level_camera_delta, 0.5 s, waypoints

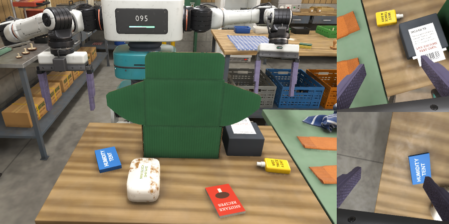R -301 377 750, 0 100 -7, 100 0 3, 122. L 375 378 872, -6 91 -40, -99 0 16, 108. Base. Camera 1387, 0 47 88, 100 -1 0

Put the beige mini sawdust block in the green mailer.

R500500500 L500500500 B523500500
